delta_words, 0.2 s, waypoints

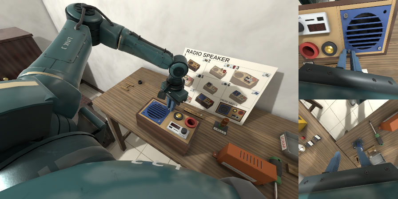R 531 256 -102, 0 100 1, -52 -1 85, 49. L 99 404 353, 0 100 0, -58 0 82, 13. Base. Head 37 45. Camera 1320, 0 71 71, 100 0 0

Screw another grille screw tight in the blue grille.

R right 0 tipaway 0 L right 0 ccw 6 close 13 B500500500 E496500
